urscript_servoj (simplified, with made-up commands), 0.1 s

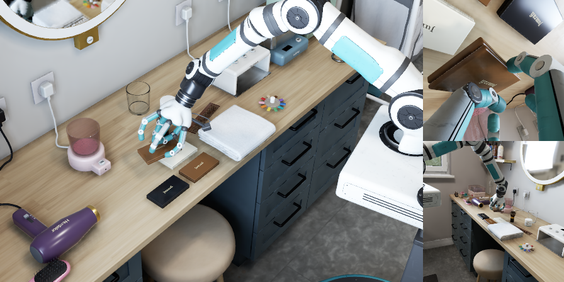R joints -1 56 85 59 37 -110, 729 135 100, 26 51 -82, 37 73 58, 62, tips 0 11 129, 38 -14 148, 31 43 147, -31 43 147, -38 -14 148. Torso joints 741. Camera -88 1338 1349, 36 -67 -65, -87 -49 3
servoj([-0.0093, 0.9736, 1.4800, 1.0266, 0.6390, -1.9273])
rq_move(155)
set_thumb([0.000, 0.011, 0.129])
set_index([0.038, -0.014, 0.148])
set_middle([0.031, 0.043, 0.147])
set_ring([-0.031, 0.043, 0.147])
set_little([-0.038, -0.014, 0.148])
set_torso([0.741])

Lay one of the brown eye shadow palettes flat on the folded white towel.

servoj([0.0766, 0.9434, 1.5468, 1.0127, 0.6945, -2.0515])
set_thumb([0.000, 0.011, 0.130])
set_index([0.020, -0.013, 0.143])
set_little([-0.020, -0.013, 0.143])
